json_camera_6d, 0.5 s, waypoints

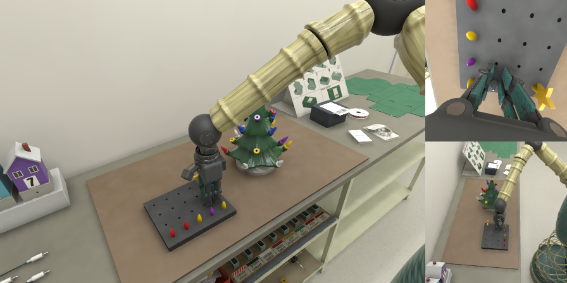R -6 166 772, 5 84 54, -40 -48 78, 20. Base. Camera 1466, -5 -84 -54
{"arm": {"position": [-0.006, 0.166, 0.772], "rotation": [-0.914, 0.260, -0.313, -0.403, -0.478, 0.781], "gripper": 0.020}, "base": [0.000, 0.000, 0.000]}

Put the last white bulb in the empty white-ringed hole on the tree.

{"arm": {"position": [-0.007, 0.155, 0.766], "rotation": [-0.914, 0.260, -0.313, -0.403, -0.478, 0.780], "gripper": 0.000}, "base": [0.000, 0.000, 0.000]}
